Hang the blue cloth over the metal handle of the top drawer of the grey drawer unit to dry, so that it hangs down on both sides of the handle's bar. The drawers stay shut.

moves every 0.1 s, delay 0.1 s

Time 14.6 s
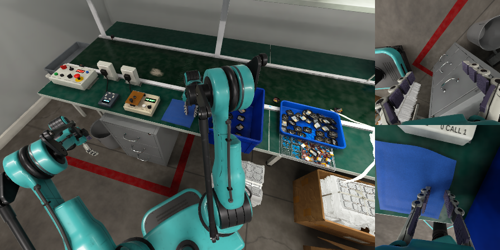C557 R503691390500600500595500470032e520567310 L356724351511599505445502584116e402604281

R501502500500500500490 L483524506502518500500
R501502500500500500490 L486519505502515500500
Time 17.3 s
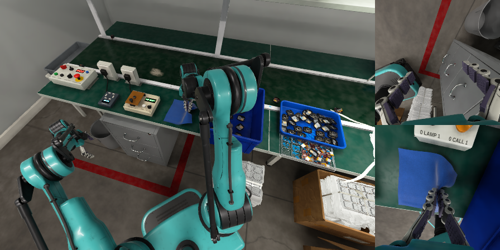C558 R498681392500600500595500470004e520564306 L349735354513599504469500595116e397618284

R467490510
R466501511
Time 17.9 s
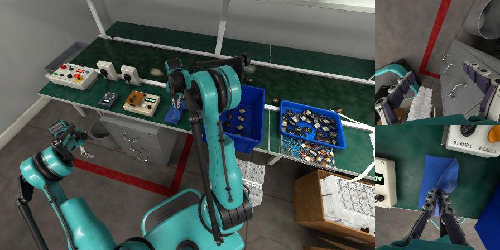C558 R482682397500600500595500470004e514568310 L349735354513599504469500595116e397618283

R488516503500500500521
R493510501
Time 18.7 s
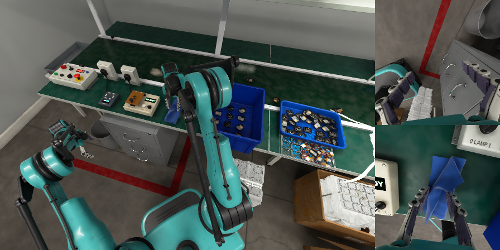C558 R478687398500600500595499470045e510572314 L349735354513599504469500595116e397618283

hold
hold
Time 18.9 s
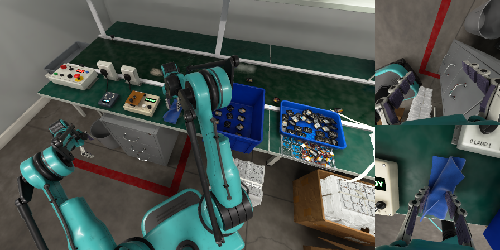C558 R478687398500600500595499470045e510572314 L349735354513599504469500595116e397618283

hold
R500493498500499500503
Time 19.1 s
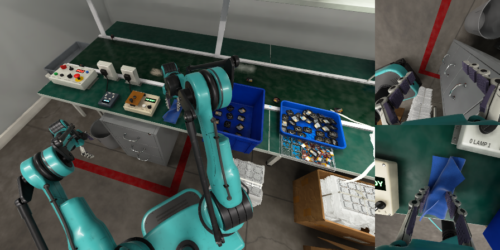C558 R478687398500600500595499470045e510572314 L349735354513599504469500595116e397618283

R499488496500498500500
R498483491500495500500
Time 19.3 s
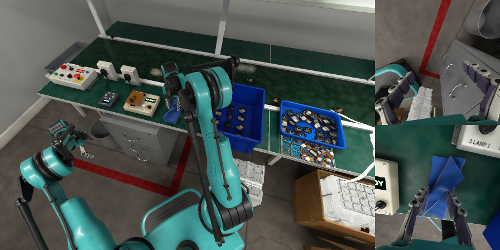C558 R478686398500600500595499470046e510572314 L349735354513599504469500595116e397618283

R497483485501492501500
R495485479501487501500
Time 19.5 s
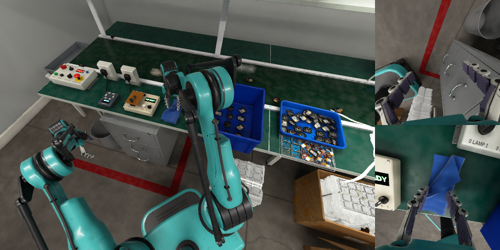C558 R477683396501600500596499473048e511571312 L349735354513599504469500595116e397618283

R493487473500483500497
R492489470500481500500
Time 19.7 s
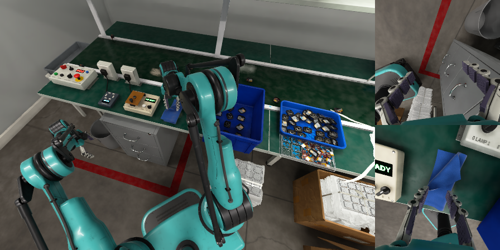C558 R476681393500600500598500481048e511568309 L349735354514599504469500595116e397618283

R492491470500482500500
R493493473500484500500
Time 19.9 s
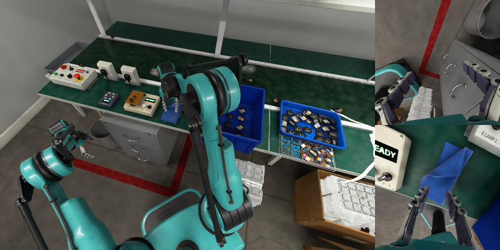C558 R475679388500600500600500492045e512566306 L349735354514599504469500595116e397618283

R495494478500483500500
R497496486499469500500
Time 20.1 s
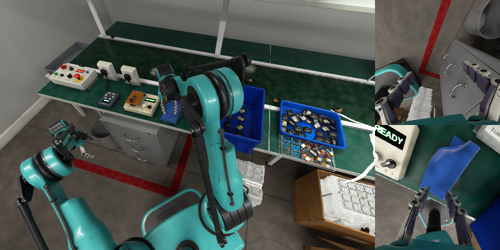C558 R474678383500600501600500502045e512564302 L349735354514599504469500595116e397619284

R499497493499453500500
R500499498500440500500
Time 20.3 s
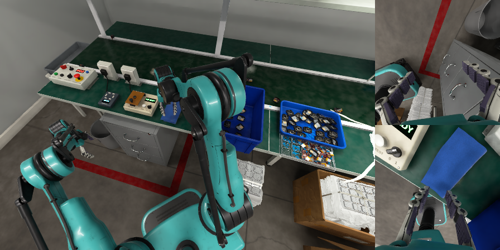C557 R473678381500600500598500520045e512563300 L349735354514599504469500595116e397619284

R501499499500435500500
R501499499500434500500
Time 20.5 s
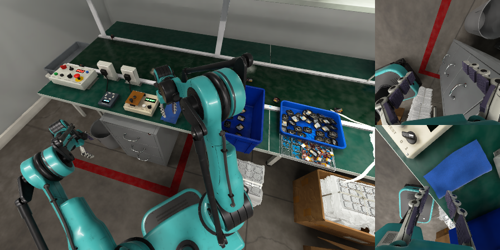C558 R473678381500600500584500554045e512563300 L349735354514599504469500595116e397619283

R501498499500437500500
R501498500500455500500
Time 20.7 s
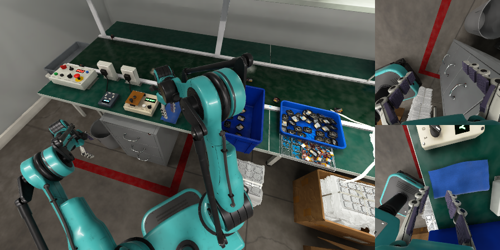C558 R473678381500600500557500582045e512563300 L349735354513599504469500595116e397619284

hold
hold
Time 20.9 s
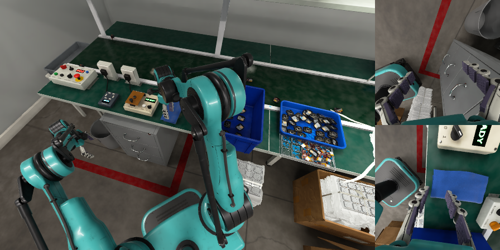C558 R473678381500600500534500594045e512563300 L349735354513599504469500595116e397619283

hold
hold
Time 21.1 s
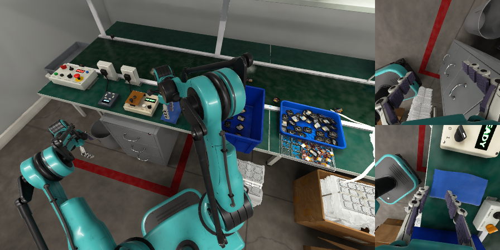C558 R473678381500600500531500595045e512563300 L349735354513599504469500595116e397619283

hold
R498505498
R496511496500500500497
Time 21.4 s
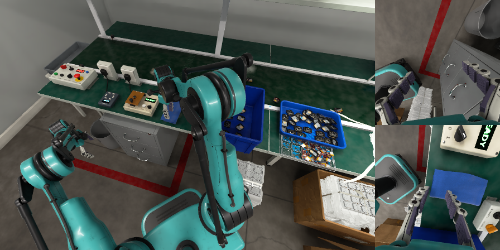C558 R473678381500600500531500595045e512563300 L349735354513599504469500595116e397618283

R494518495
R494520495
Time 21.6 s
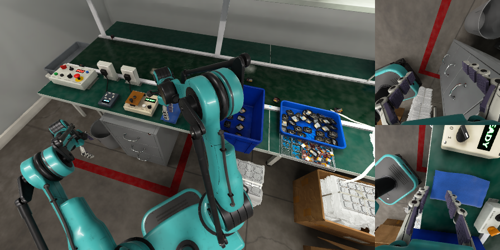C558 R472681380500600500531500595044e511563301 L349735354513599504469500595116e397618283

R495521496
R497519497
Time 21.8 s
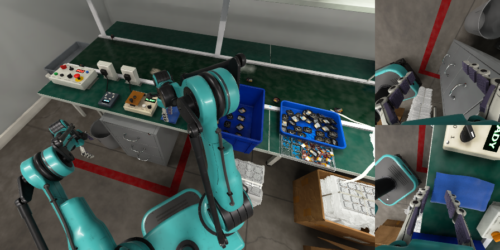C558 R471684380500600500531500595042e510564302 L349735354513599504469500595116e397618283

R499516498
R500512498
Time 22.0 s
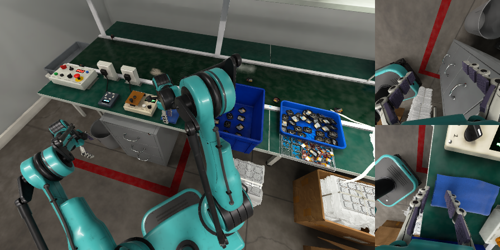C558 R470688379500600500531500595042e509566304 L349735354513599504469500595116e397618283

R500507499
hold
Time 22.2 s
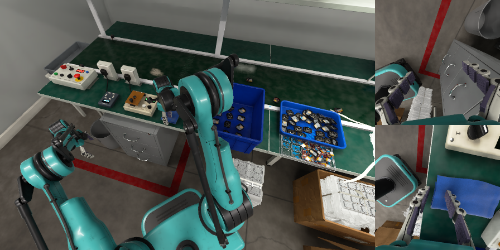C558 R470690379500600500531500595042e508567305 L349735354513599504469500595116e397618283

R500502499500500501488
hold
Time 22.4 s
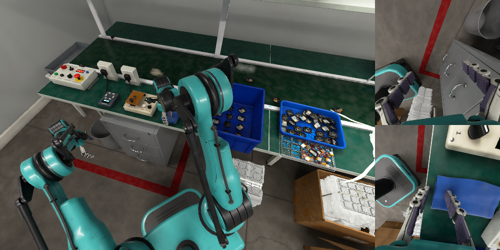C557 R470690379501600501531499595042e508567306 L349735354513599504469500595116e397619284

hold
hold
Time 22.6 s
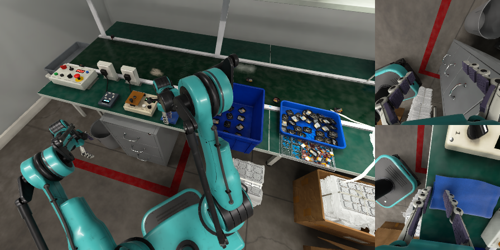C557 R470690379500600501531499595031e508567306 L349735354513599504469500595116e397619284

R500501499499500500490
R501501501499500500490
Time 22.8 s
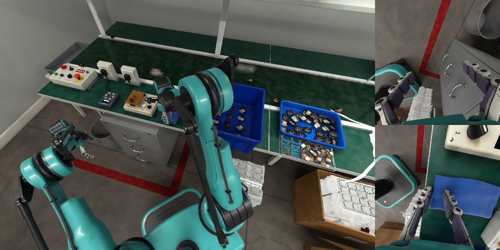C557 R470690379500600501531499595028e508567306 L349735354513599504469500595116e397619284

R502501504498500500490
R503501506499500501490
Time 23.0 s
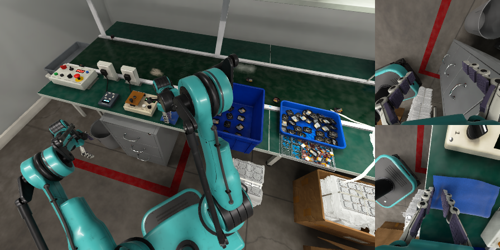C557 R470690380500600501531499595021e508567306 L349735354513599504469500595116e397619284

R503502508499500501490
R503502507
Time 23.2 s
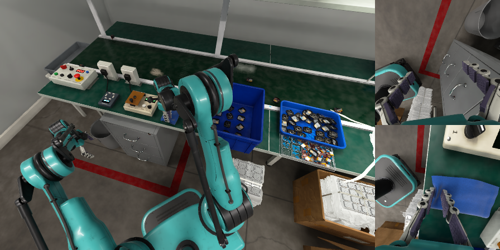C557 R471690381500600501531499595015e508567306 L349735354514599504469500595116e397619284

R503502506500500500495
R502502505500500500494
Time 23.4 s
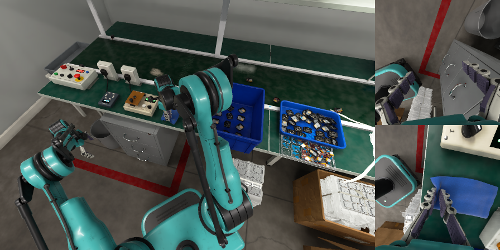C557 R471691382500600500531500595009e508568307 L349735354513599504469500595116e397619284

hold
hold
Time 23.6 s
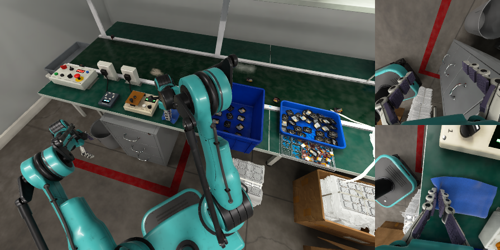C557 R471691383500600500531500595006e508568308 L349735354514599504469500595116e397619284

hold
R502493502500500500490
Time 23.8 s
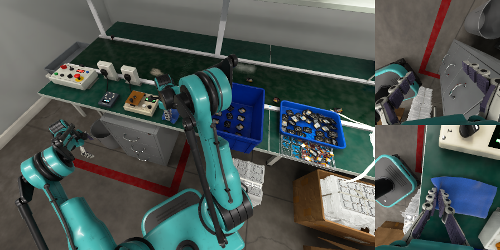C557 R471691383500600500531500595006e508568308 L349735354514599504469500595116e397619284

R502482503
R503466503
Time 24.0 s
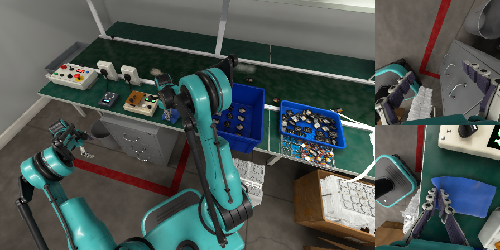C558 R471690383500600500531500595005e508568308 L349735354514599504469500595116e397619284

R502453502
R502443502
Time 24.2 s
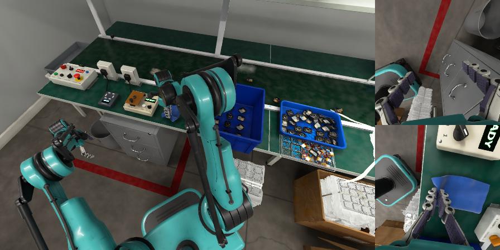C558 R472684383500600499531500595005e509566305 L349735354514599504469500595116e397619283

R502438502
R502434502
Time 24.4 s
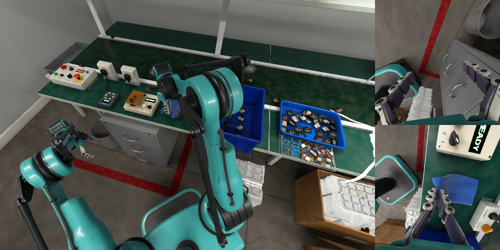C558 R472674384500600500531500595005e511564302 L349735354514599504469500595116e397618284

R502434502
R501440501
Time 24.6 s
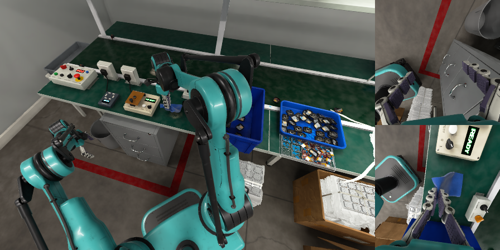C558 R472663384500600500531500595005e514561297 L349735354514599504469500595116e397619283

R501451501
R501468500
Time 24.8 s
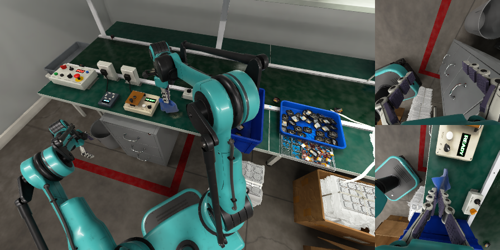C558 R472653385500600500531500595005e515559294 L349735354514599504469500595116e397619284

hold
hold
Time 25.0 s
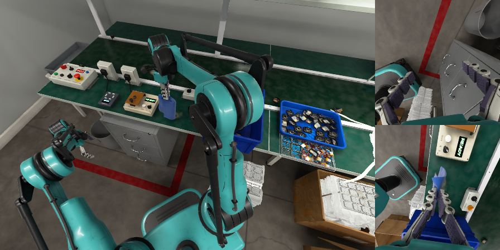C558 R472648385500600500531500595005e516558292 L349735354514599504469500595116e397619284

hold
hold
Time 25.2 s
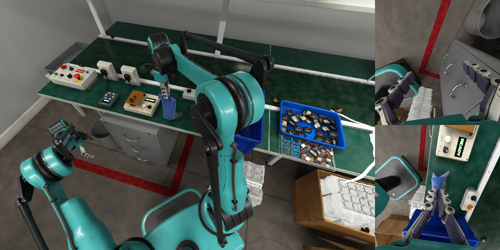C558 R472648385500600500531500595005e517558291 L349735354514599504469500595116e397619284

R491499493
R480500486
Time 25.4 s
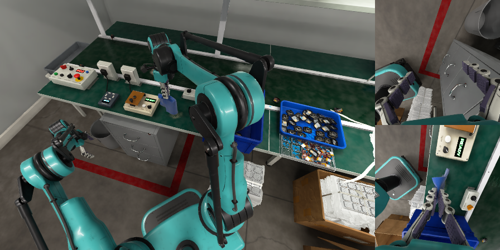C558 R472648385500600500531500595005e517558291 L349735354513599504469500595116e397619283

R469500479
R463501474
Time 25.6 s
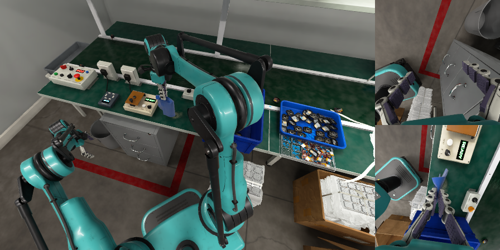C558 R468648382500600500531500595005e516558291 L349735354513599504469500595116e397619283

R457501470500499500500
R451502466
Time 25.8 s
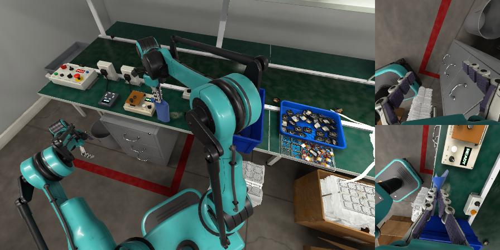C558 R462648378500600500531500595005e515558290 L349735354513599504469500595116e397619284

R447503464
R445504464
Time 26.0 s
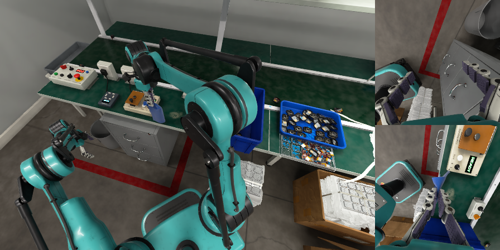C558 R453649372501600500530499595005e513558288 L349735354513599504469500595116e397619284

R446508469500499501500
R448513476
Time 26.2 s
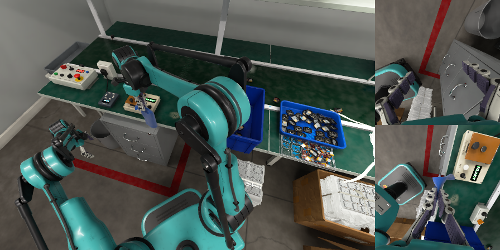C558 R446650368501600500530499595005e510558287 L349735354513599504469500595116e398619284

R451520486
R453526494
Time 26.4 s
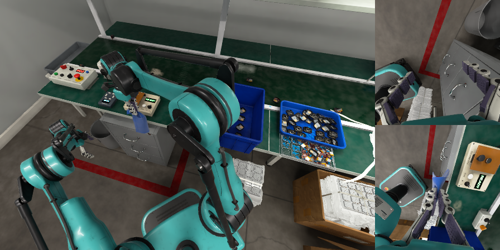C557 R434653362501600501529499596005e506559288 L349735354513599504469500595116e398619284

R456533504501500500500
R458539512502500500500
